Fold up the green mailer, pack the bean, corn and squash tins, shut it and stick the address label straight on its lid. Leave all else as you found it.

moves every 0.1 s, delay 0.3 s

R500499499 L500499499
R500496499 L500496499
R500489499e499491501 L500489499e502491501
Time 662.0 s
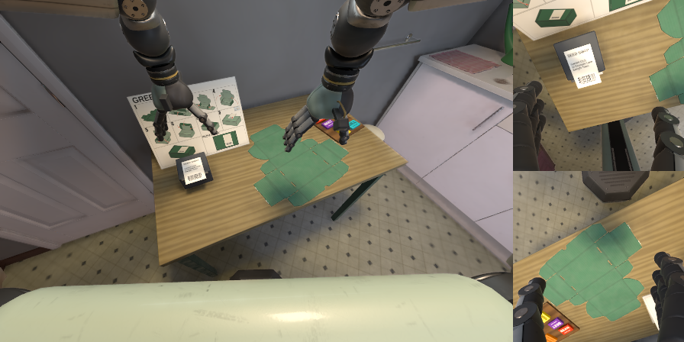C553 R539578334500600501400500498126t500425645i523574647m500574647r477574647e596490286 L449582348500600501600500502126t500576645i523426647m500426647r477426647e402496291

R500481498e499483501 L500481498e501483502
R500477498e499478502 L500477498e501479502
R500478498e499479502 L500478498e502479502
R500482499e499481503 L500482499e502481503
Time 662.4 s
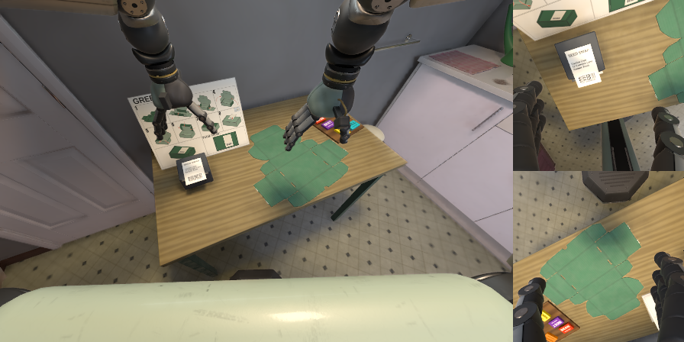C553 R538577334500600500400500498126t500425645i523574647m500574647r477574647e596491285 L449582348500600500600500502126t500576645i523426647m500426647r477426647e402497290

R500490500e499488503 L500490499e501489503
hold
hold
hold
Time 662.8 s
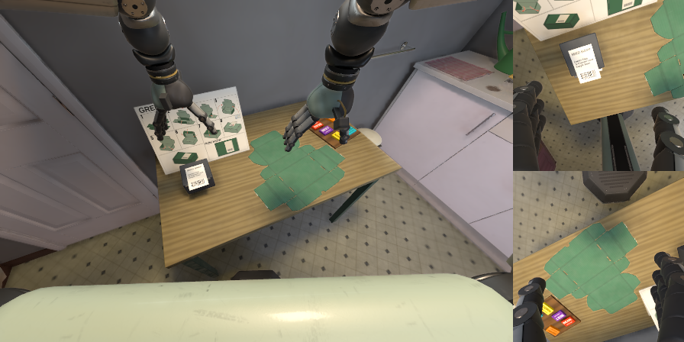C553 R538578334500600501400500498126t500425645i523574647m500574647r477574647e596490286 L449583348500600500600500502126t500576645i523426647m500426647r477426647e402497291

hold
hold
B500497502
B500490506
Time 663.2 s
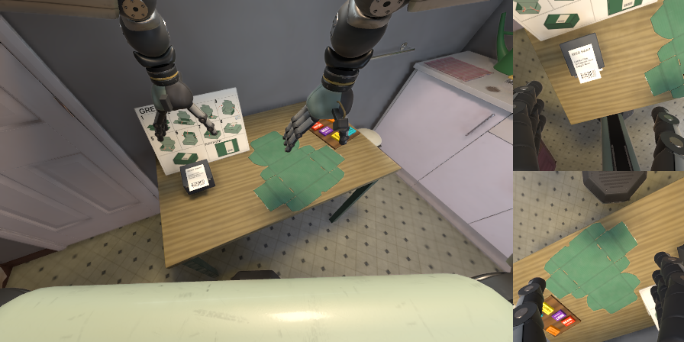C553 R538578334500600501400500498126t500425645i523574647m500574647r477574647e596490286 L449583348500600500600500502126t500576645i523426647m500426647r477426647e402497291

B500480511
B500471516
B500462521
B500455524
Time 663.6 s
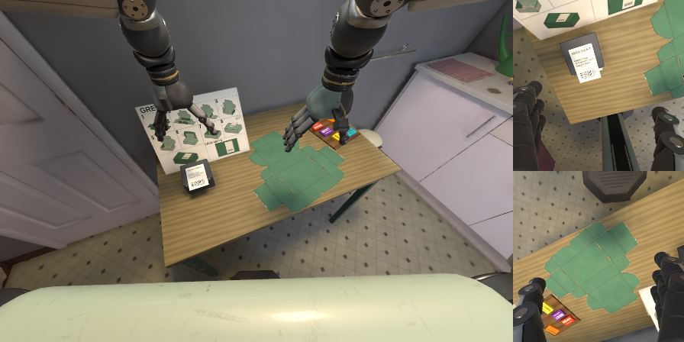C553 R539578334500600501400500498126t500425645i523574647m500574647r477574647e598490286 L449583348500600500600500502126t500576645i523426647m500426647r477426647e404497291

B500447529
B500442532
B501437535
B501434537
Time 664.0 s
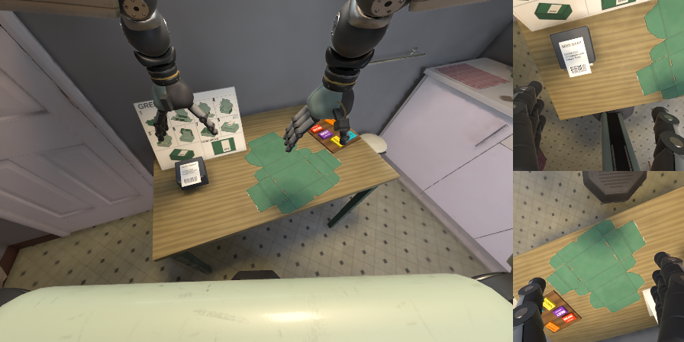C553 R539578334500600501400500498126t500425645i523574647m500574647r477574647e595490285 L449583348500600500600500502126t500576645i523426647m500426647r477426647e401496292

B501432538
B501431538
L501499499 B501431538
B501432538
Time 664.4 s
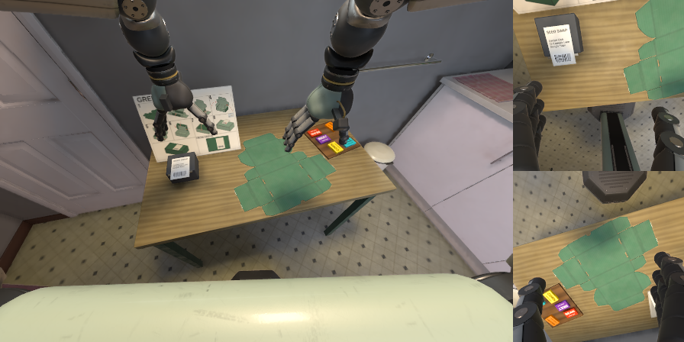C553 R538578334500600501400500498126t500425645i523574647m500574647r477574647e596490286 L449583348500600500600500502126t500576645i523426647m500426647r477426647e402497291

B501436536
B501440534
B500446530
B500452526
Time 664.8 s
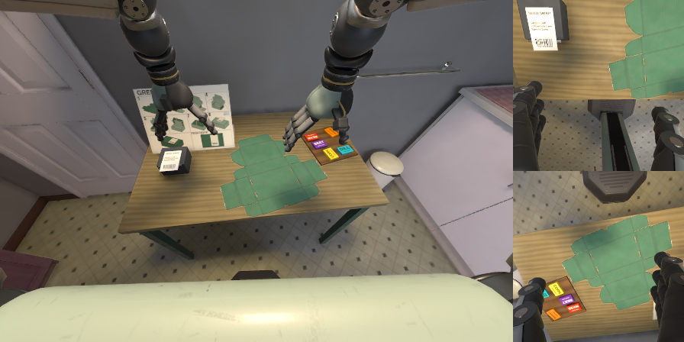C553 R538578334500600501400500498126t500425645i523574647m500574647r477574647e593490285 L449582348500600501600500502126t500576645i523426647m500426647r477426647e399497292

B500459523
B500467519
B500476513
B500485509
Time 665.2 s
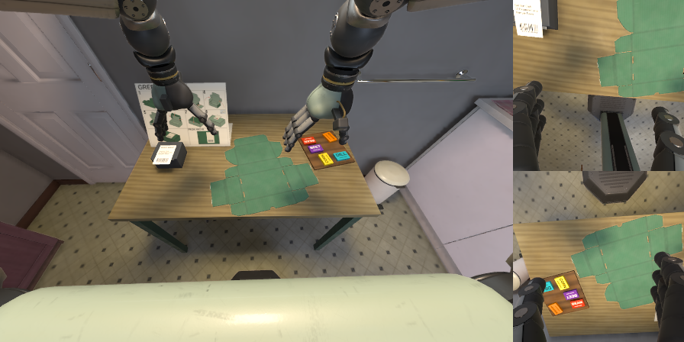C553 R538578334500600501400500498126t500425645i523574647m500574647r477574647e595490286 L449582348500600500600500502126t500576645i523426647m500426647r477426647e401497291

B500494504
hold
hold
hold
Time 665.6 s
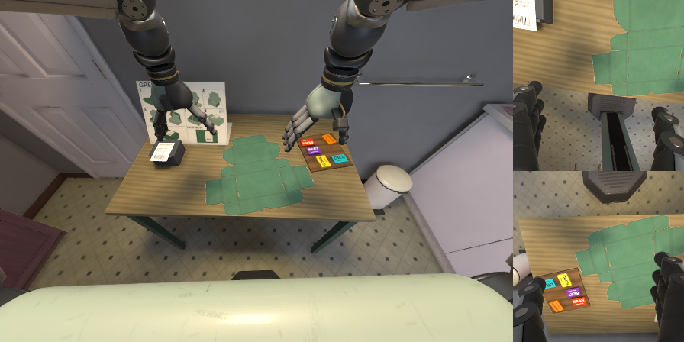C553 R538578334499600500400500498126t500425645i523574647m500574647r477574647e595490286 L448582348500600500600500502126t500576645i523426647m500426647r477426647e401497291

hold
hold
Lt500502499i500498499m500498499r500498499
Lt500509495i500491496m500491496r500491496
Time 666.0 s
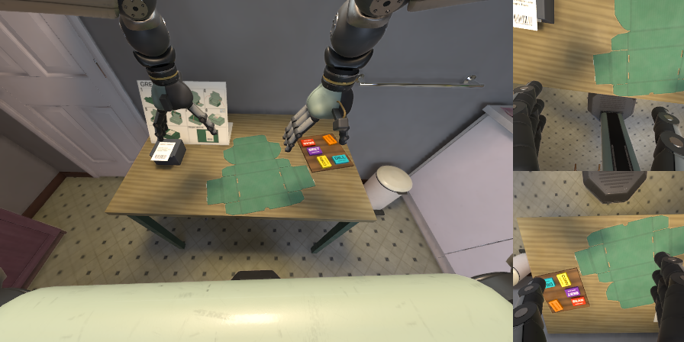C553 R539578334500600501400500498126t500425645i523574647m500574647r477574647e597490286 L449583348500600500600500502126t500576645i523426647m500426647r477426647e402497291

Lt500518488i500481489m500481489r500481489
Lt500524483i500478487m500478487r500478487
Lt500521483i500480486m500480486r500480486
Li500487490m500487490r500487490
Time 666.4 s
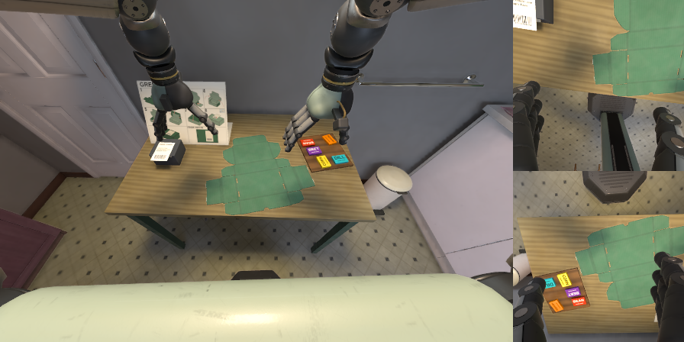C553 R538578334500600501400500498126t500425645i523574647m500574647r477574647e596490286 L449582348500600500600500502126t500579643i523422645m500422645r477422645e402497291

Lt500507493
hold
hold
Rt500498499i500502499m500502499r500502499
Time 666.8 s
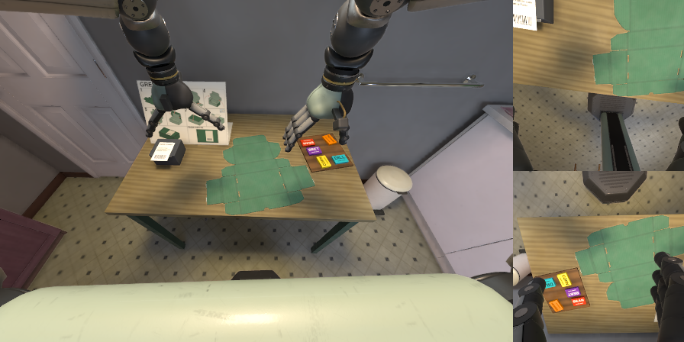C553 R538578334500600501400500498126t500425645i523574647m500574647r477574647e596490286 L449582348500600500600500502126t500601626i523399630m500399630r477399630e402497291

Rt500491495i500509496m500509496r500509496
Rt500481488i500519489m500519489r500519489
Rt500476483i500524485m500524485r500524485
Rt500479483i500521485m500521485r500521485
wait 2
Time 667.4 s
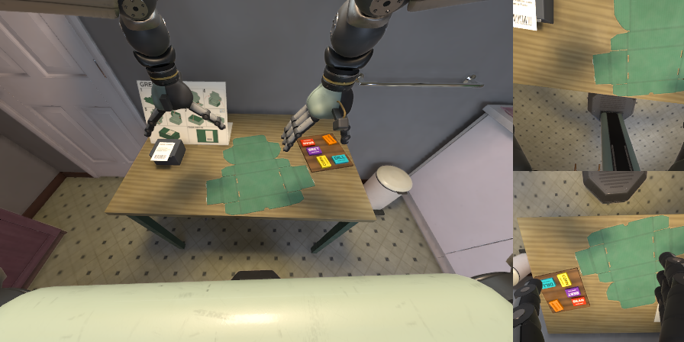C553 R538578334500600501400500498126t500418642i523581643m500581643r477581643e596490286 L449583348500600500600500502126t500602625i523398629m500398629r477398629e402497291

hold
hold
R492502504502496503500t500504504i500496503m500496503r500496503 L502500501500493500500t500497504i500504503m500504503r500504503
R483505510504493507500t500508507i500492505m500492505r500492505 L504501503500485501500t500493507i500508505m500508505r500508505
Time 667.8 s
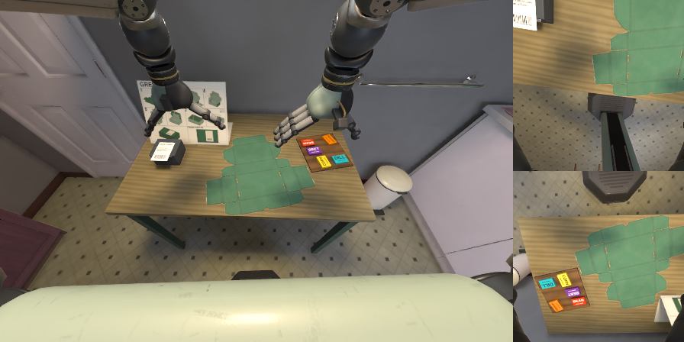C553 R538578334500600501400500498126t500399627i523601630m500601630r477601630e596490286 L449582348500600500600500502126t500602625i523398629m500398629r477398629e402497291

R475510511506492511500t500511510i500489507m500489507r500489507 L506503504501480501500t500490509i500511507m500511507r500511507
R469515508507493514500t500512510i500488508m500488508r500488508 L508505505501478501500t500487510i500512508m500512508r500512508
R463521502507495518500t500512509i500489507m500489507r500489507 L508507505500476501500t500487510i500512508m500512508r500512508
R459526496507497521500t500513509i500490507m500490507r500490507e520530512 L509508505500475501500t500487509i500510506m500510506r500510506e510506511
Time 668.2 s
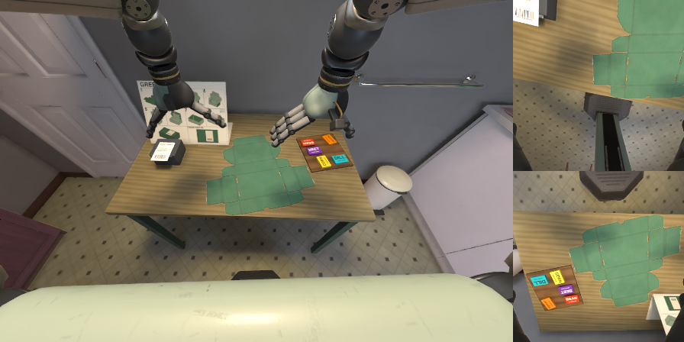C553 R535579336495600503400495493126t500400628i523598632m500598632r477598632e597492288 L450583349500600500599500513126t500601627i523401631m500401631r477401631e403497292

R456532490507501523500t500513508i500490506m500490506r500490506e520535513 L510509505501473501500t500487508i500510506m500510506r500510506e513501508
R456536485506506524500t500513507i500489506m500489506r500489506e519542515 L510511505501471501500t500487507i500510506m500510506r500510506e513502509
R460541481505513525500t500512505i500488505m500488505r500488505e518549517 L511513505501469500500t500488505i500511506m500511506r500511506e511509512
R467544481503518525500t500510503i500488503m500488503r500488503e514553517 L511515505501468500500t500496502i500499500m500499500r500499500
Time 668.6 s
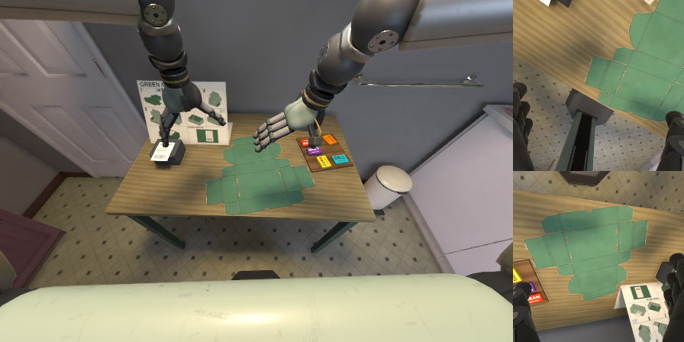C553 R519588338470595512405473483126t500413638i523585640m500585640r477585640e604502292 L453586352498600500588501547126t500588638i523415640m500415640r477415640e406500296

R477547481501522523500i500491501m500491501r500491501e512556516 L512517505502467500500t500495502i500502500m500502500r500502500
R489548481499526520500i500491500m500491500r500491500 L513518504502466500500t500506497i500500501m500500501r500500501
R501548482497529516500t500502500i500491500m500491500r500491500 L513519503501465500500t500502499i500504502m500504502r500504502
R511549482494531513500t500504499i500490500m500490500r500490500e509567502 L514521502501464500500t500499500e514511512
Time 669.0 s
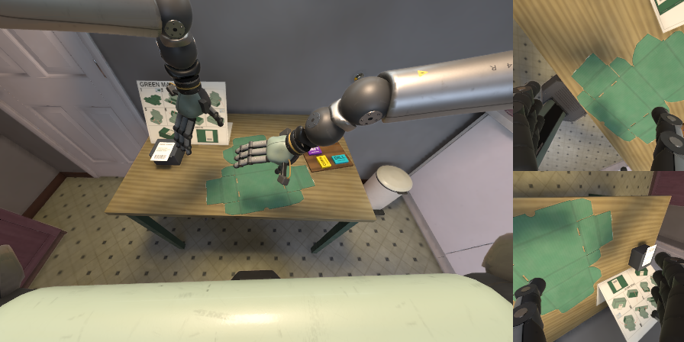C553 R499608332441575529421439499124t500428645i523570647m500570647r477570647e611527301 L459593355497600501552501585126t500575644i523423645m500423645r477423645e411504302

R521547481493531509500t500507499i500489500m500489500r500489500e509561495 L515522501501464500500t500496501i500506501m500506501r500506501e515510511
R527544480492530505500t500510499i500488500m500488500r500488500e510559488 L515523500502463500500e512516513
R528538481491526502500t500510500i500488500m500488500r500488500e514557478 L515524500502464500500t500492503i500504501m500504501r500504501
R525531483492521501500t500510500i500488500m500488500r500488500e514554471 L514525500501465499500t500482505i500507503m500507503r500507503
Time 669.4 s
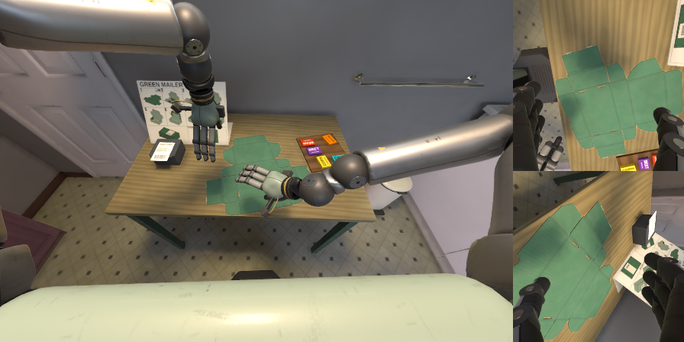C553 R500627326442565548440425528112t500431645i523560646m500560646r477560646e614548303 L464601357497600501509499600126t500577644i523425646m500425646r477425646e415509306

R516519488495513500500t500510500i500488500m500488500r500488500e509534479 L515527498501465499500t500499500i500499500m500499500r500499500
R505507495t500510500i500488500m500488500r500488500e502512493 L515526497501465499500i500499499m500499499r500499499
Rt500510500i500488500m500488500r500488500e500501500 L515527497501465499500i500497498m500497498r500497498
R499500499t500511500i500488500m500488500r500488500 L514526497501467499500
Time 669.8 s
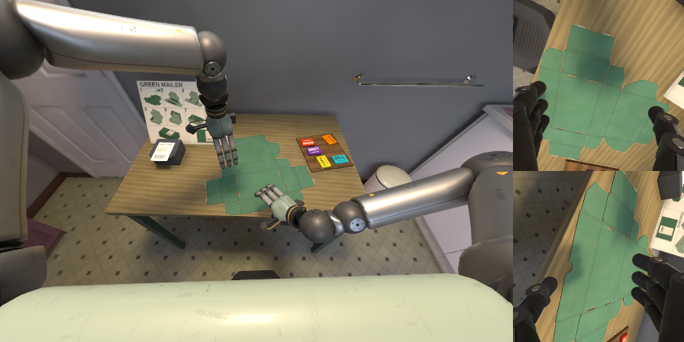C553 R512644318460570559460429558088t500441645i523547646m500547646r477547646e619573295 L470612357497600501456498590120t500569646i523431647m500431647r477431647e419517311

Rt500511500i500488500m500488500r500488500 L514525496501468499500
Rt500511500i500488500m500488500r500488500 L514524495501470499500
Rt500511500i500488500m500488500r500488500 L514524494501472499500
Rt500511500i500495500m500495500r500495500 L513523494500473499500e509519505
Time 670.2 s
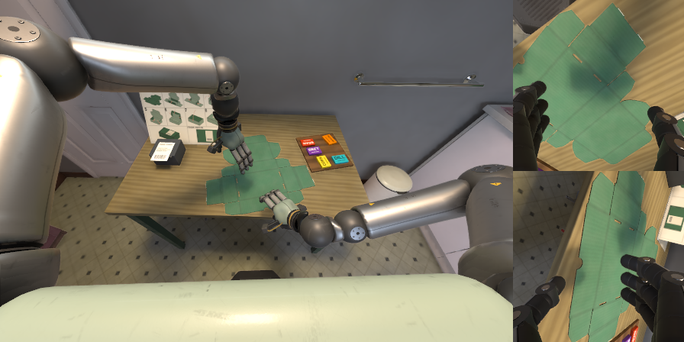C553 R514646317463571560463430560061t500453645i523531647m500531647r477531647e620576292 L478625356498600500414498551124t500571645i523430647m500430647r477430647e423530317

Rt500512500i500495500m500495500r500495500 L511521495500475499500e512512504
Rt500512500 L510520495500477499500e510509503
Rt500512500 L509518494500479499500e509513503
Rt500503499 L508515495500482499500e505513502
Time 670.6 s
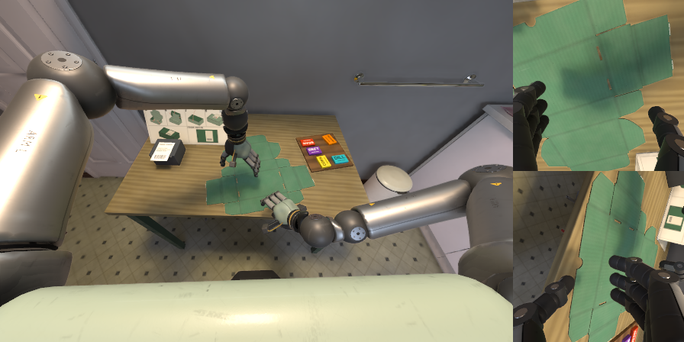C553 R514646317463571560463429560040t500463645i523520647m500520647r477520647e619575293 L484634355499600500401499515124t500572645i523430646m500430646r477430646e426537319

Rt500510496i500494498m500494498r500494498 L505509496500490499500e504509501
Rt500502500i500499500m500499500r500499500 L500502498501497500500e503505501
Rt500504500i500501500m500501500r500501500
L499499499
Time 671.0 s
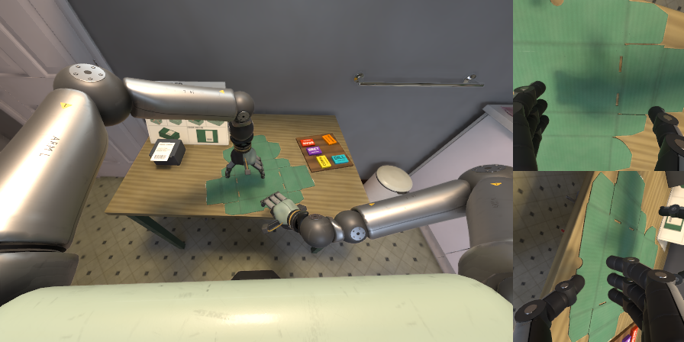C553 R514646317463571560463429560026t500475645i523518647m500518647r477518647e619575293 L488642353500600500401500484124t500572645i523430646m500430646r477430646e429541320

Rt500501500i500501500m500501500r500501500
Rt500508498i500495499m500495499r500495499
Rt500500501i500500501m500500501r500500501
R499499497t500501500i500499500m500499500r500499500 L498498499
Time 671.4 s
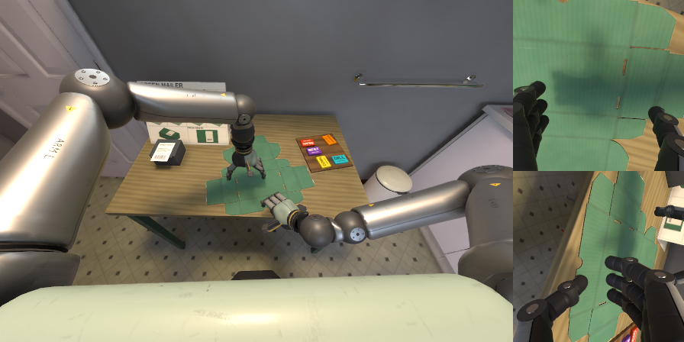C553 R514647317463571560462429560021t500478644i523517646m500517646r477517646e619576293 L488644353500600500402500481124t500572645i523430646m500430646r477430646e430543320

Rt500499502i500503501m500503501r500503501 L498498498
Rt500500501i500502500m500502500r500502500
R499500498
R499500498
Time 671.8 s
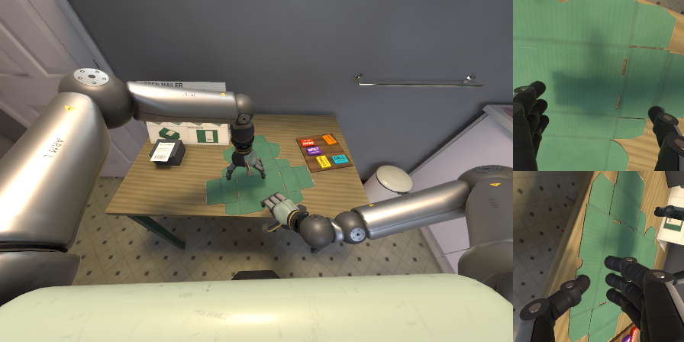C553 R514646317463571560463429560018t500481644i523516646m500516646r477516646e619576293 L488643353500600500402500481124t500572645i523430646m500430646r477430646e429543320

hold
L499504499
L499513499
L499521499
L499526499
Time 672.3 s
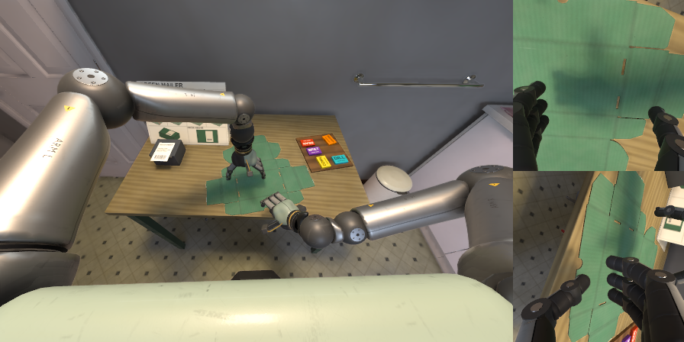C553 R514646317463571560463429560020t500481645i523518647m500518647r477518647e619576293 L488644353500600500402500481124t500572645i523430646m500430646r477430646e429543320

L499525499499500500500
L499520499
L499515499
L499512498
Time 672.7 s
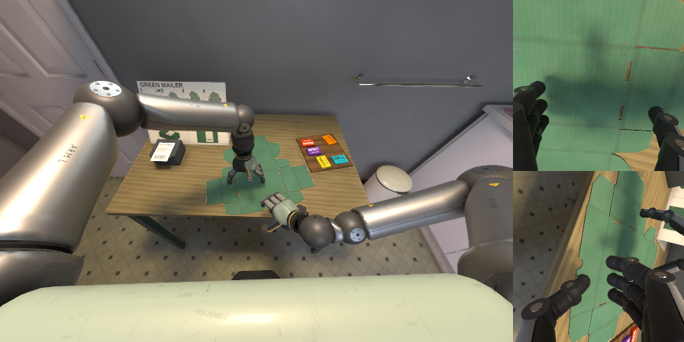C553 R514646317463571560462429560020t500481645i523518647m500518647r477518647e619576293 L488653353500600500402500481124t500572645i523430646m500430646r477430646e430548320

L499509499
L499507499
L499508499500500500500
hold
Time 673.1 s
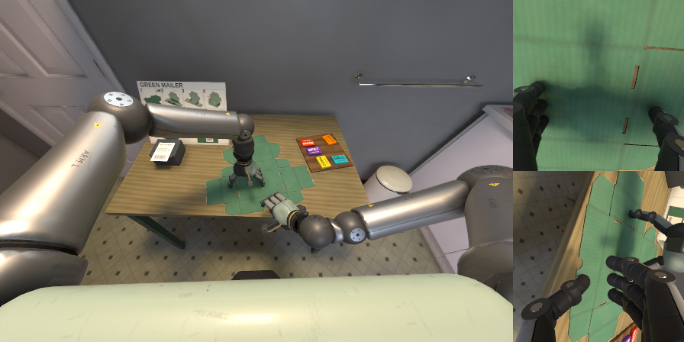C553 R513646317463571560462429560020t500481645i523518647m500518647r477518647e619576293 L488659353500600500402500481124t500572645i523430646m500430646r477430646e432553321

hold
Li500499500
hold
L496508499499501501500t500499501r500499501
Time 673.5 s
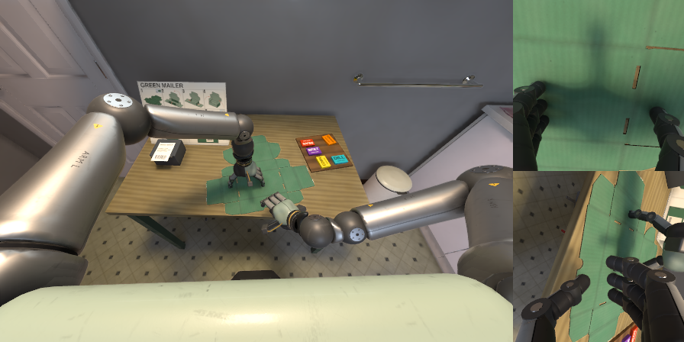C553 R514647317463571560463429560020t500481645i523518647m500518647r477518647e619576294 L488660354501600500402501481125t500573644i523430646m500430646r477430646e431554321

L492509499499503501500m500499500
L486510500499506501500
L480510501499509500500m500500501e491499499
L476510501499510500500i500502501r500503501
L478509501500509500500t500499501i500503502m500504502r500505502
L484509500500506499500i500504502m500505502r500506502
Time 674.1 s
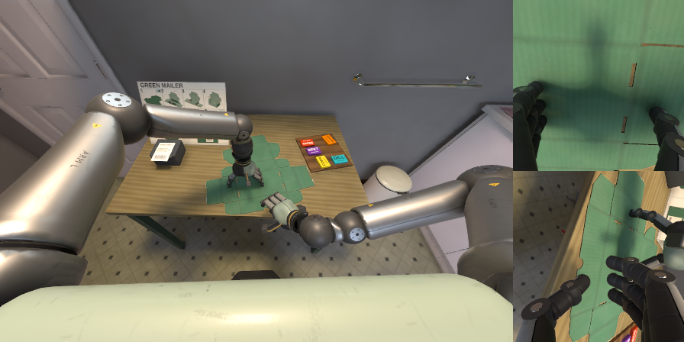C553 R513647318463571560463429560020t500481645i523518647m500518647r477518647e618576294 L486660354500600500401500486126t500572645i523426646m500426645r477426646e429552321

L490509498i500506502m500506502r500507502
L492510498499502500500t500497502i500504502m500504502r500504502
Lt500493502i500505502m500505502r500505502
Lt500489503i500507503m500507503r500507503
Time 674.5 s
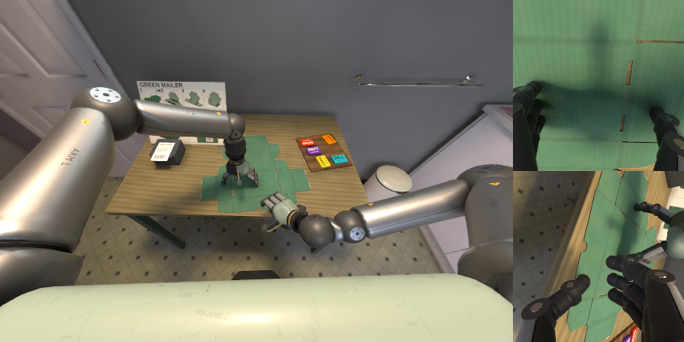C553 R513646317463571560463429560020t500481645i523518647m500518647r477518647e619576294 L480659355500600501400500495126t500573645i523426646m500426646r477426646e427551321

R500503501 Lt500488503i500509503m500509503r500508503
R504509503500499500500 Lt500487503r500509503
R508515505500497500500 Lt500488503
R510519506500497500500e512505484 Lt500487503i500510503
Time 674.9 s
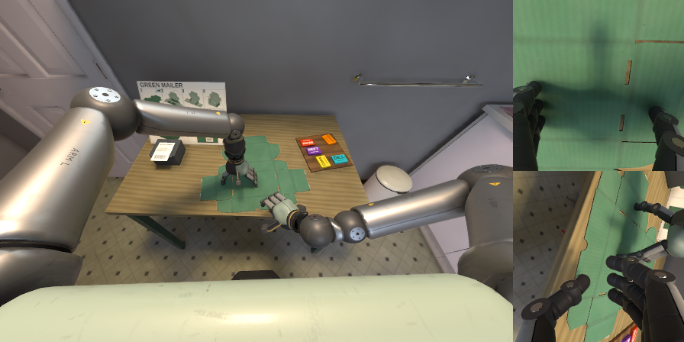C553 R513646317463571560463429560020t500481645i523518647m500518647r477518647e619576294 L480659355499600500400499495126t500572645i523426646m500425646r477425646e427551321

R509520506500497500500e510507484 Lt500488503i500509503
R505517505e505505491 Lt500489503m500508503r500508503
R501513504501498500500e500504497 Lt500490503i500508503
R499511502e499504500 Lt500491503
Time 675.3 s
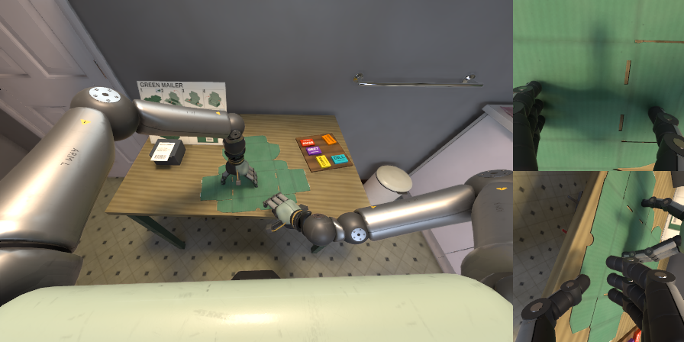C553 R517652319461571559461429559020t500481645i523518647m500518647r477518647e622577290 L480659355499600500400499495126t500571645i523426646m500426646r477425646e427551321

R499509501500500500500 Li500507502m500507502r500507502
R499507501
R499505501t500498500 Lt500492502
Rt500496501
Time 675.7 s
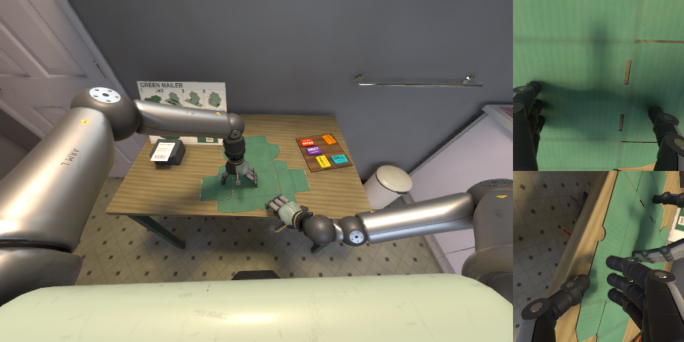C553 R518659321459570558459429557019t500481645i523518647m500518647r477518647e622580287 L480659356499600500400499495126t500571645i523426646m500425646r477425646e427551321

Rt500494501
Rt500493502 Lt500493502
Rt500492502 Li500507502m500506502r500506502
Rt500491503 L495510498499501499500t500494502i500506502
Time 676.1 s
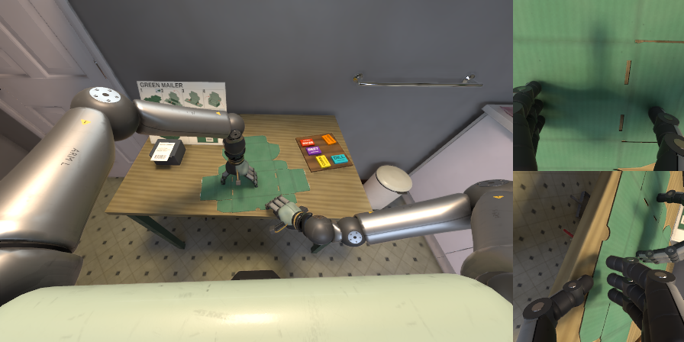C553 R518660321459570558459429558016t500484643i523518647m500518647r477518647e622580288 L480659356499600500400499496126t500572645i523426646m500425646r477425645e427551321

R499501501t500491503 L497511498499500499500t500495502
R498501502t500490503 L499512497499499499500
R498501503t500490503 L501513497500498499500t500495502i500505502m500505502r500505502
R498501506t500490503 L502514497499497500500
R499502510 L503514497499496500500t500494502
R499503513t500491503 L503515497
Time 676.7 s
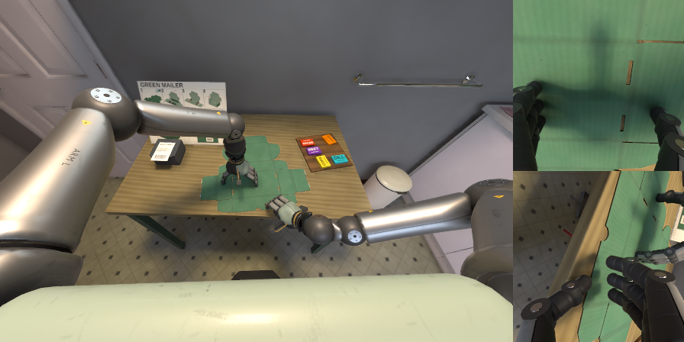C553 R518660322459571558459429558018t500482644i523518647m500518647r477518647e622580288 L481660356500600501400500495126t500574644i523427646m500427646r477427646e427551321

R499503514t500491503
R499500514
R500496513t500492503
R499490511
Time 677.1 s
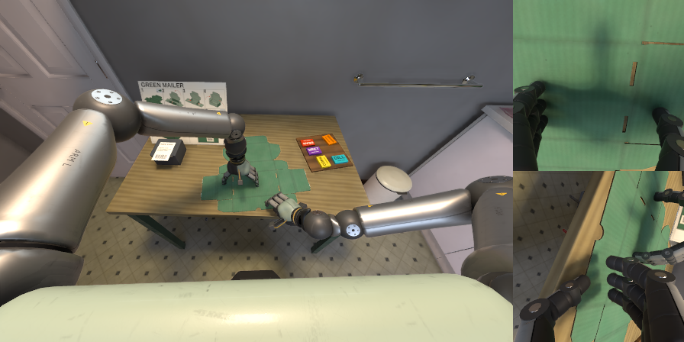C553 R518659325459571557459429558020t500480644i523518647m500518647r477518647e623579289 L482660356502600501400502494126t500576643i523430647m500429647r477429647e428552322

R499486511t500497502
R500483511t500502501e501486505 L500515496499498502500
R500480513t500507499
R499481513t500511498
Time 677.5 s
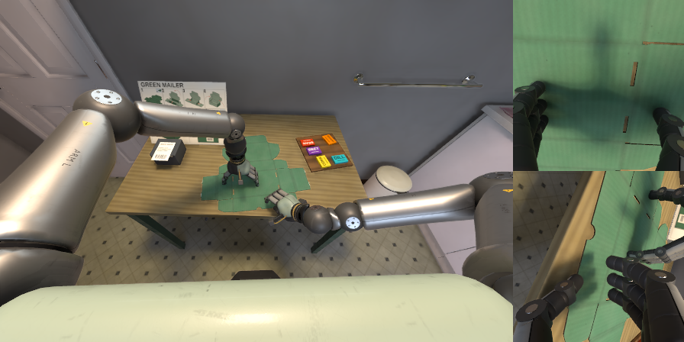C553 R518656327459571557459430558030t500470647i523518647m500518647r477518647e623576290 L482659356502600500400502492126t500576643i523430647m500429647r477429647e427552322

R498484513t500514497 L500515495t500493503
R498489512t500517496
Rt500519496
Rt500519495
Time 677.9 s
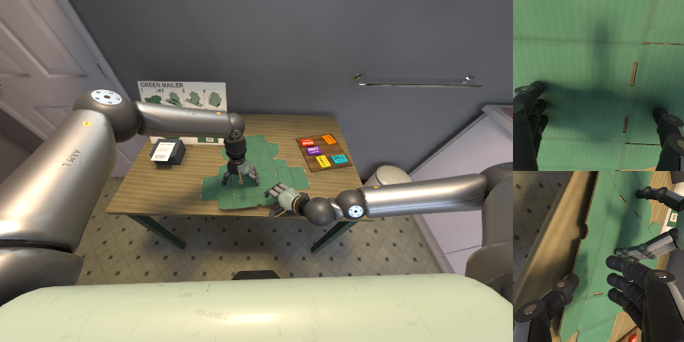C553 R518649330459571557459430559033t500467648i523518647m500518647r477518647e623570292 L482660357502600501400502490126t500576643i523429647m500429647r477429647e427552322

Rt500518495
Rt500516495 Lt500492503
hold
hold
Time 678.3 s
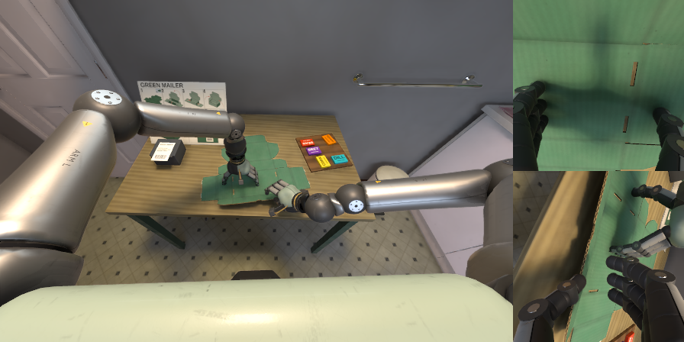C553 R518648332460571557459430559023t500477646i523518647m500518647r477518647e623569293 L482660357502600501400502490126t500576643i523430647m500429647r477429647e427552322

hold
Rt500506498
Rt500504498
R499498504t500503499
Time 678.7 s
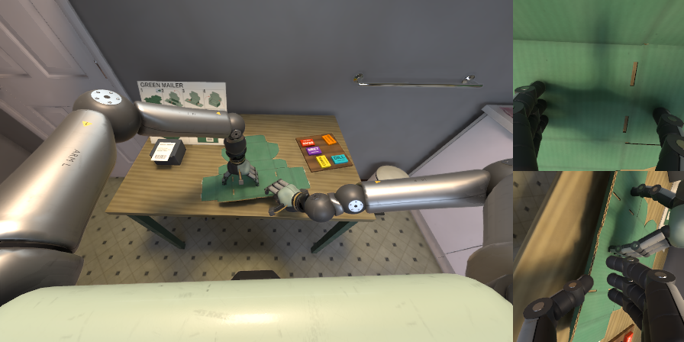C553 R518648332459571558459430558015t500485644i523518647m500518647r477518647e623569292 L482660356502600501400502491126t500576643i523430647m500429647r477429647e427552321

R499496507500499500500t500502499
R500494511500498500500t500501499
R501494515501498500500t500501500
R502494519501498500500t500501500
R502495523t500499500
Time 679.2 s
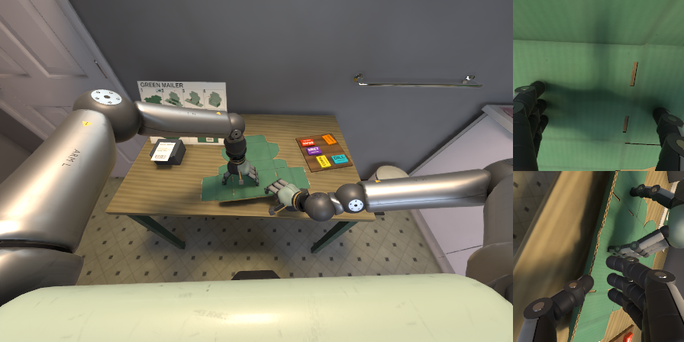C553 R518647333459571557459430558016t500485644i523518647m500518647r477518647e623568293 L482660356502600501400502491126t500576643i523430647m500429647r477429647e427552321

R502498526t500499500
R501502525t500498500
R501506524t500498501e493498508
R502509522t500497501
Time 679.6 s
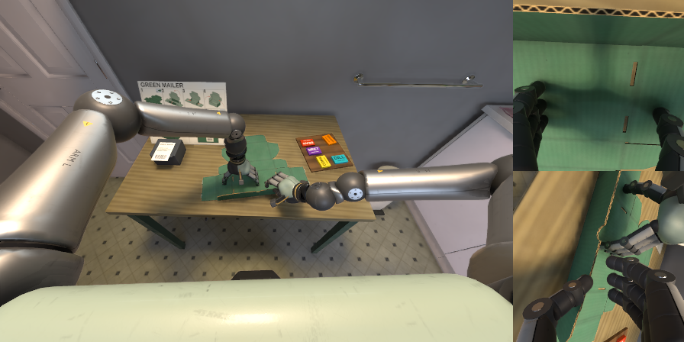C553 R518645341457571556457429557016t500484644i523518647m500518647r477518647e623565294 L482660356502600501400502491126t500576643i523429647m500429647r477429647e427552321

R503510519t500496502
R502507511
R502503502501499501500t500495502
R504501489504495503500t500495502
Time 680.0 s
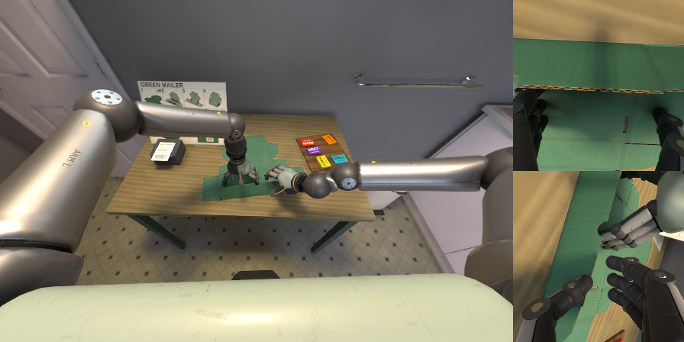C553 R519647349457571556458429556016t500484643i523518647m500518647r477518647e621565296 L483660356502600501400502491126t500576643i523429647m500429647r477429647e428552321

R508500478506492505500t500494502
R513500471507490507500t500494502
R518501471509490508500
R528505479510490510500e524502459
